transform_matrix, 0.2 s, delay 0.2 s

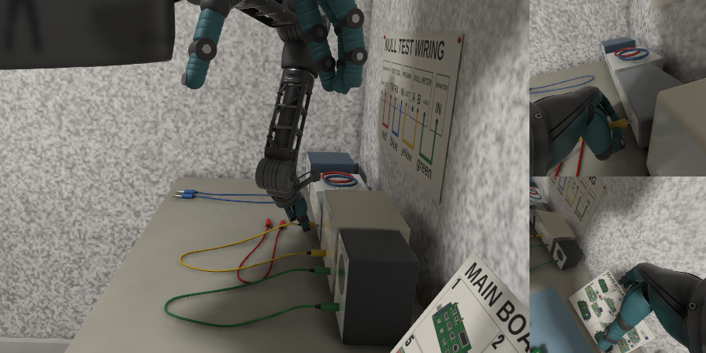R 389 -97 463, 8 -11 -99, 60 80 -4, 96, tips 15 -12 123, 21 106 124, 4 106 125, -13 107 122. L 104 564 25, 33 23 -92, 56 -83 0, 2, tips 16 -34 106, 18 -57 108, 7 -44 63, -10 -43 56. Base. Camera 587 -414 495, -51 81 -30, 84 54 2
right matrix: -0.798 0.597 0.082 0.389 0.588 0.802 -0.105 -0.097 -0.128 -0.036 -0.991 0.463; gripper: 0.096; thumb: 0.015 -0.012 0.123; index: 0.021 0.106 0.124; middle: 0.004 0.106 0.125; ring: -0.013 0.107 0.122
left matrix: 0.756 0.565 0.331 0.104 0.517 -0.825 0.228 0.564 0.402 -0.001 -0.916 0.025; gripper: 0.002; thumb: 0.016 -0.034 0.106; index: 0.018 -0.057 0.108; middle: 0.007 -0.044 0.063; ring: -0.010 -0.043 0.056
base: 0.000 0.000 0.000

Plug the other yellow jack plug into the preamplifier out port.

right matrix: -0.798 0.597 0.084 0.390 0.589 0.802 -0.104 -0.096 -0.129 -0.034 -0.991 0.464
left matrix: 0.751 0.565 0.342 0.121 0.511 -0.825 0.241 0.574 0.419 -0.006 -0.908 0.026; gripper: 0.000; thumb: 0.020 -0.051 0.096; index: 0.022 -0.039 0.097
